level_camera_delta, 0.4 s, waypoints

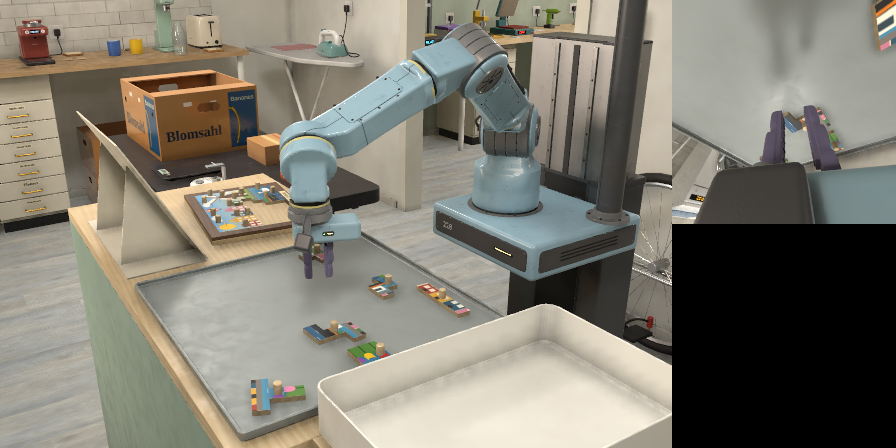R -50 472 1026, 0 100 0, 99 0 15, 21. Base. Camera 1417, -1 36 93, 100 2 0

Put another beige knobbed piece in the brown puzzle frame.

R526518430500478500500 B500500500
